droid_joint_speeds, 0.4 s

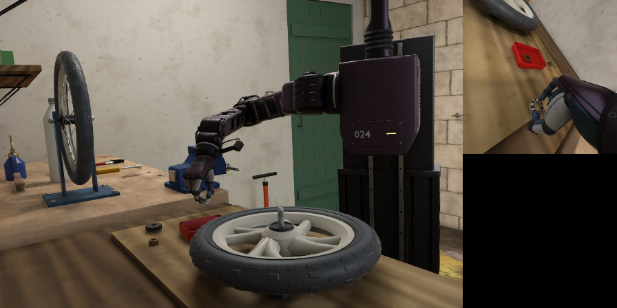R joints 99 128 -112 134 71 -47 8, 260 -396 45, 0 0 -100, 100 4 0, 14, tips 15 20 91, 14 57 92, 5 36 55, -8 33 49, -18 34 44. Torso joints 636. Base. Camera 1036 119 278, -87 -48 -12, -48 88 -6

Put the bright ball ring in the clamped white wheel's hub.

[0.01, -0.08, 0.07, 0.08, -0.04, -0.09, 0.16, 1.00, 0.000, 0.000, 0.000, 0.000, 0.000, 0.000, 0.000, 0.003, -0.004, -0.001, 0.001, -0.002, -0.001, 0.002, -0.002, 0.000, 0.000, 0.000, 0.000]
